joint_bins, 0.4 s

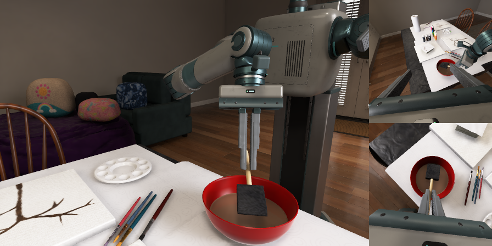R joints 71 -3 -69 87 -125 96 42, 616 180 105, 25 20 -95, 61 -79 0, 8. L joints 26 78 10 138 -100 78 34, 521 392 345, 76 -22 -61, -27 -96 2, 128. Torso joints 612. Camera 1027 439 327, -64 -72 -27, -74 67 -2

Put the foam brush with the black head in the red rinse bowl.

128 120 125 101 135 126 115 0 128 128 128 128 128 128 128 255 128
